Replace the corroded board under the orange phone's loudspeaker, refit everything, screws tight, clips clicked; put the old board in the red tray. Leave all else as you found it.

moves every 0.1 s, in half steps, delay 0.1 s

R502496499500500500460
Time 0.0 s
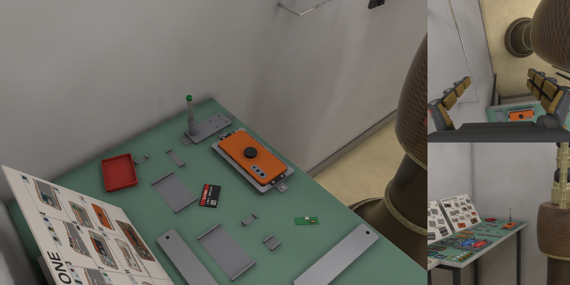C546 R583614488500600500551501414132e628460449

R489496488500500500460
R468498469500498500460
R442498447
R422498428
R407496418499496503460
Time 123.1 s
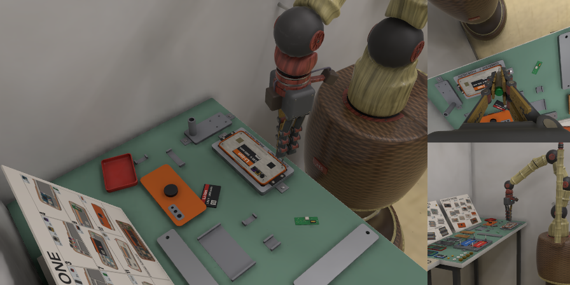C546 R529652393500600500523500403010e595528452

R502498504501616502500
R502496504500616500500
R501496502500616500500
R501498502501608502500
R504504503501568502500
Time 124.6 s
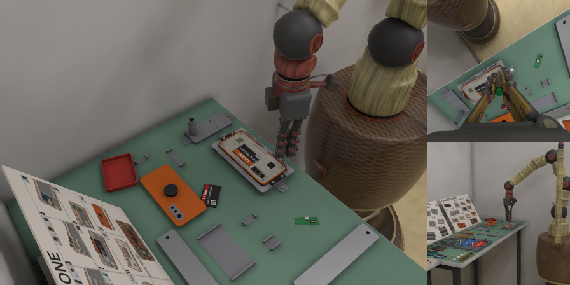C546 R529654393500600500526500404010e595528451

R501500502500380500500
R501500502500380500500
R501500502498382501500
R502500504498382501500
R502500504498382501500
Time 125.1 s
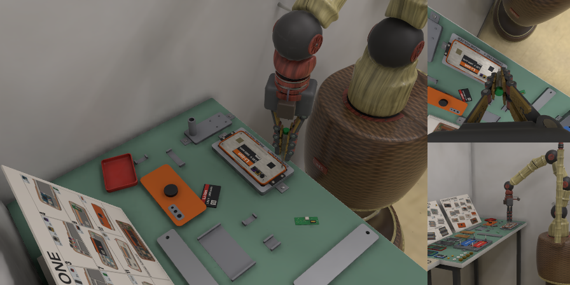C546 R529654392501600500598499478010e594528451

R502500504500380500500
R501500502500388500500
R501500502500430500500
R501496502500472500500
R499486503
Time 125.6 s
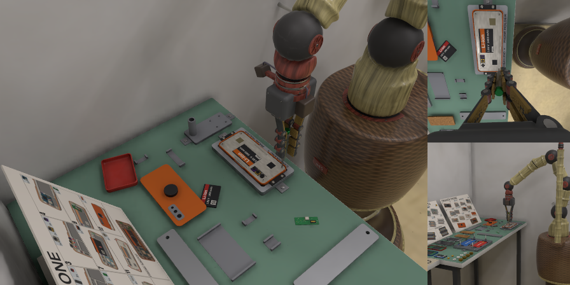C546 R529654392501600500575499566010e594528451

R499474503
R502478504
R502490504
hold
hold
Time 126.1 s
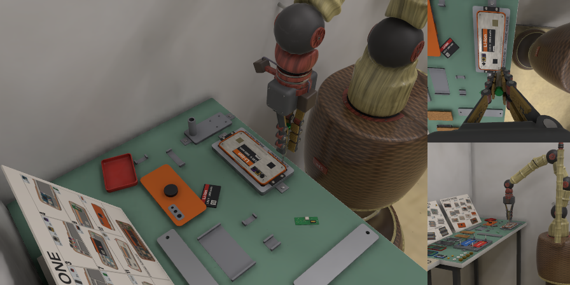C546 R530651392501600500573500568010e596528452

hold
hold
hold
R501496502
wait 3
R493498513500550500500
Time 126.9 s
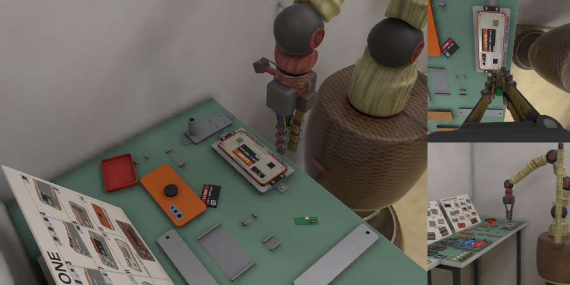C546 R529651392501600500573499568010e596528452

R485498524501598502500
R482496530501616502500
R481496528501618502500
R481496528501618502500
R481498528503618501500
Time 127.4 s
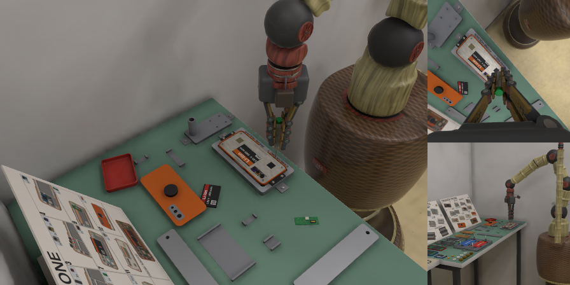C546 R525651398500600500599500485010e596527453

R483498527502618499500
R483496527500618500500
R483496527501616502500
R484496529501616502500
R483498527503618501500
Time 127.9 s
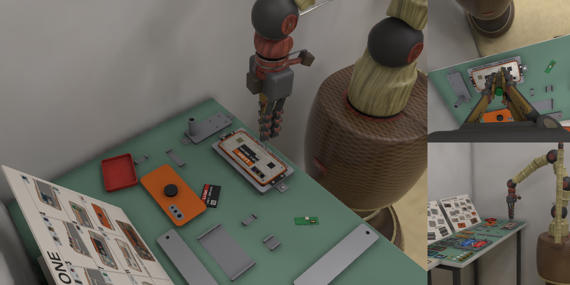C546 R520651405500600500533500405010e595527454

R481498528503618501500
R481498528503618501500
R483496527501618502500
R484496526501618502500
R483496527501618502500
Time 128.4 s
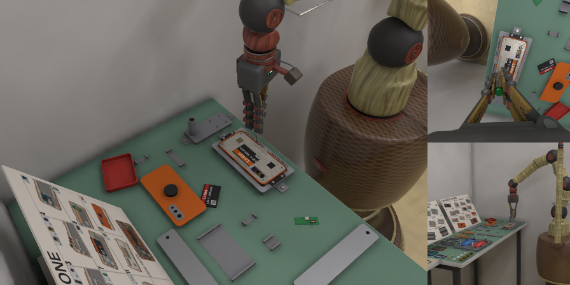C546 R515651412500600500431500428010e594528454

R483496527501618502500
R483496527503618501500
R484498526503618501500
R483498527501618502500
R483498527501616502500
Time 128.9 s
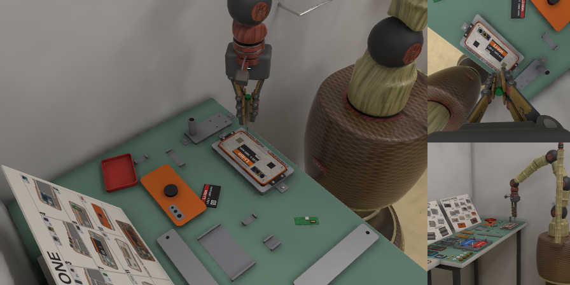C546 R510651418501600501404500529010e592528455

R484496525501610502500
R490496515501570502500
hold
hold
R503498501500500500500
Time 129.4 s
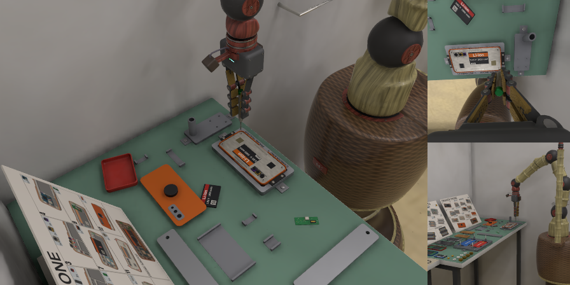C546 R507651422500600500440500580010e591528455

hold
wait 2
R501504502
R501512502
R504518503
R504516503500492500500
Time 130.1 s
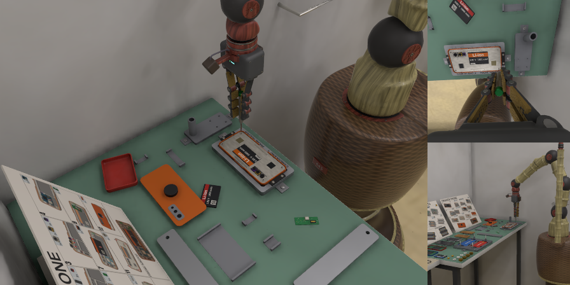C546 R507652422500600500440500580010e590528455

R502508504500452500500
R503502505499406498500
R502502504499384498500
R502502504500380500500
R502502504500380500500
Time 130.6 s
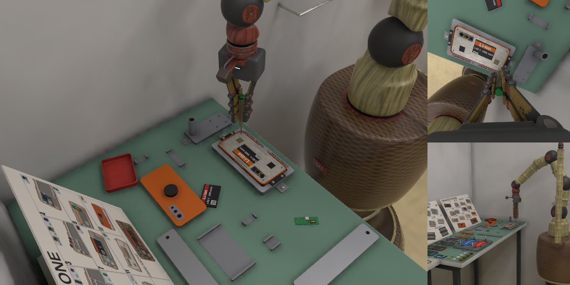C546 R507654422500600500407500536010e589529455

R501502506499380498500
R500502504499380498500
R499502503500380500500
R501502502500378500500
R502502504500378500500
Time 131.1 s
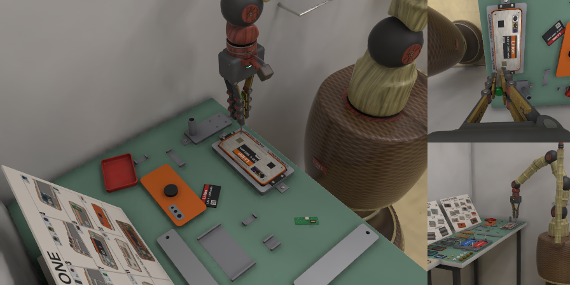C546 R507654423500600500426500433010e589529455

R500502504500380500500
R499502503500380500500
R499502503500380500500
R500502500500380500500
R503502501500378500500
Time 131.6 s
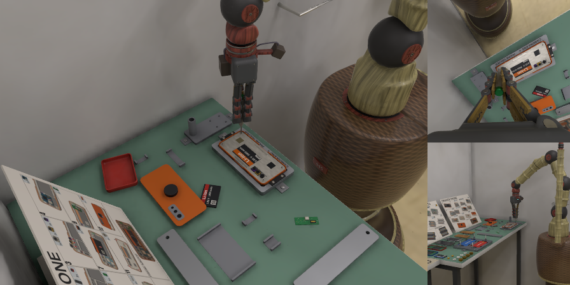C546 R507654422500600500527500404010e589529455

R503502501500378500500
R501502502498380501500
R503502501500380500500
R503502501500380500500
R503502501500378500500
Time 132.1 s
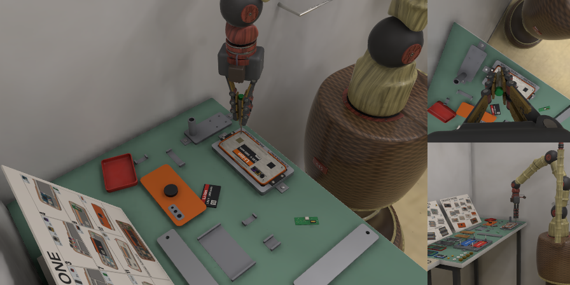C546 R507654422500600500598500481010e588529455

R504502503497378499500
R504502503497380499500
R504502503498380501500
R504502503500380500500
R504502503500380500500
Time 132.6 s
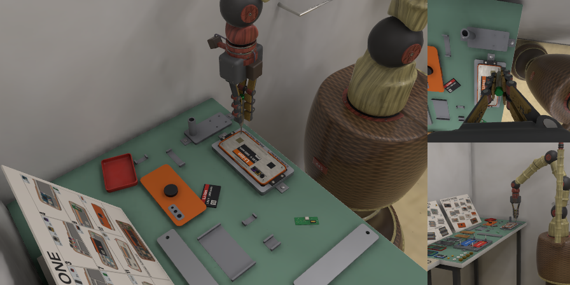C546 R507654422501600500560500580010e589529455

R504502503499388498500
R502500504499428498500
R501496502500472500500
R501484502
R501472502
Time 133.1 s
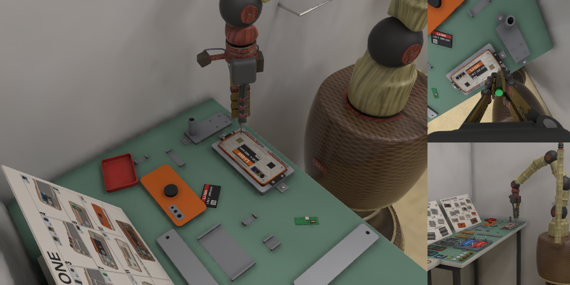C546 R507654422501600500489500599010e588529454

R501476502
hold
R501498502
hold
hold
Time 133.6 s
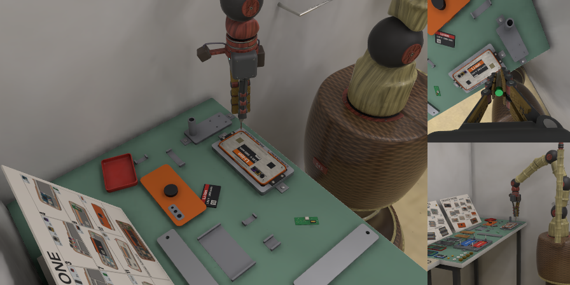C546 R507651422501600501489499599010e590528455

hold
R501506502500548500500
R501512502500596500500
R499510503500614500500
R498500501501616502500
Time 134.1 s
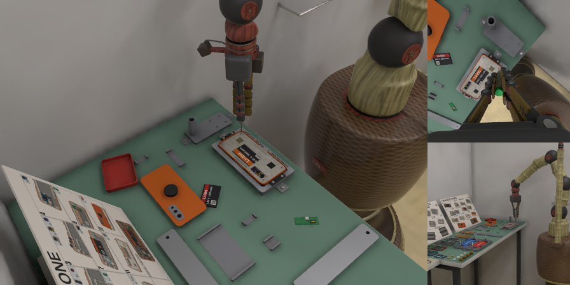C546 R507653422501600500533500594010e589528455

R500496500501616502500
R501496502501616502500
R499496503500616500500
R499496503502616499500
R499498503502616499500
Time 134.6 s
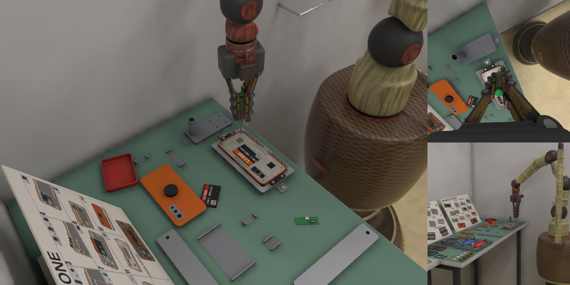C546 R507653422500600499599500515010e589528455

R501498502502616499500
R501496502500616500500
R499496503501616502500
R500496504501616502500
R502498504502618499500
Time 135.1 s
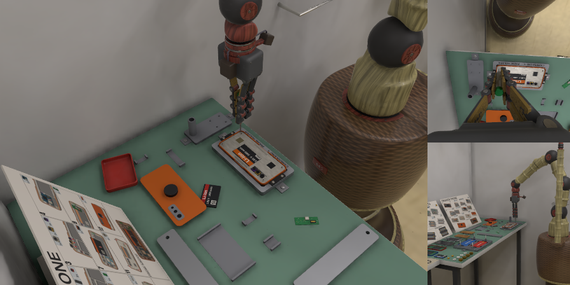C546 R506653422500600500560500420010e589528455

R504498503502618499500
R502498504500616500500
R502496504501616502500
R504496503501616502500
R503496501500616500500
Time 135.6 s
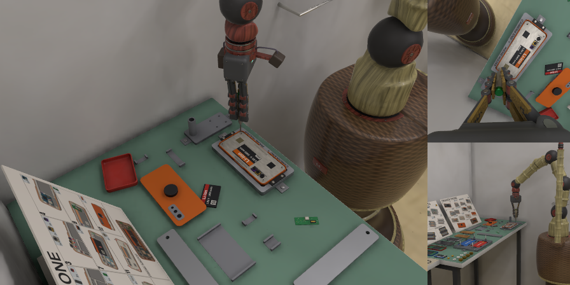C546 R507653423500600500457500410010e589528455

R503498501500616500500
R503498501502618499500
R504498503502610499500
R504504503501568502500
R504510503499516503500
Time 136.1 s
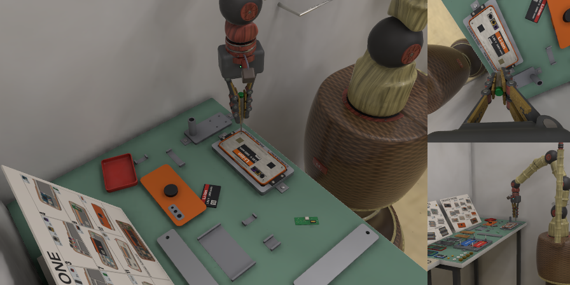C546 R507653423501600501401501489010e589528455

R501506502498456501500
R499504503499410498500
R499504503499386498500
R501504502498382501500
R501504502498382501500
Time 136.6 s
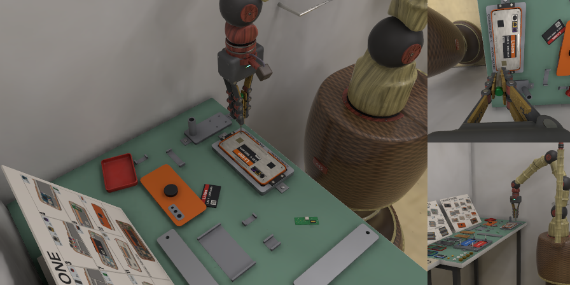C546 R507654423500600500425500434010e588529455

R501504502500380500500
R501504502500380500500
R501504502499382498500
R501504502499382498500
R501504502500382500500
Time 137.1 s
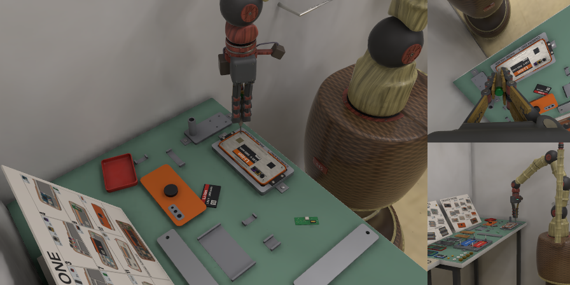C546 R507654422500600500523500403010e589529455

R503504501498380501500
R504504503498380501500
R504504503500382500500
R504504503500382500500
R502504504500380500500
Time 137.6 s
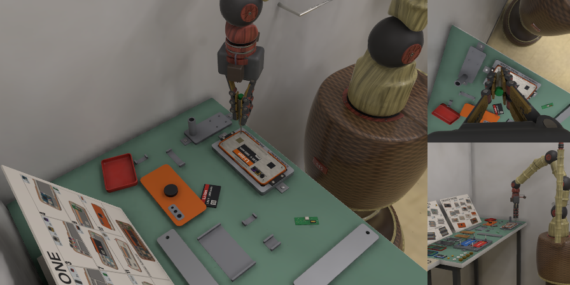C546 R507654422500600499597500475010e589529455

R502504504500380500500
R502504504500382500500
R502504504501382502500
R502504504499380503500
R503504505498380501500
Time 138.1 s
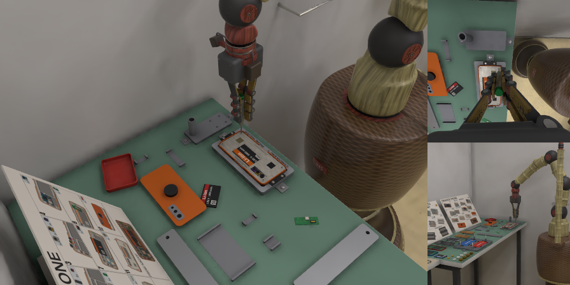C546 R507654422501600500567500574010e588529454

R503504505498382501500
R502504504500390500500
R502504504500428500500
hold
hold
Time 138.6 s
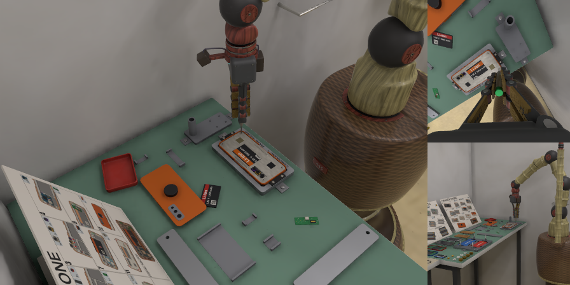C546 R507654422501600500489500599010e588529454

hold
R502496504
R501490502501506502500
R499488503501546502500
R501490502500590500500
R500496500500612500500
